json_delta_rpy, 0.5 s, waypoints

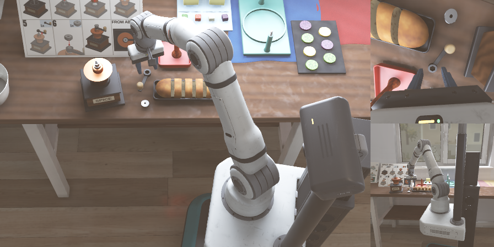R 455 -388 37, 0 0 -100, 86 51 0, 46. Base. Camera 185 652 1533, 6 -49 -87, -99 -16 2

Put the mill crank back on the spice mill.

{"arm": {"position": {"x": 0.4, "y": 0.0, "z": -1.6}, "rotation": {"roll": 0.0, "pitch": 0.0, "yaw": 60.1}}, "base": {"forward": 0.0, "left": 0.0, "turn_left": 0.1}}
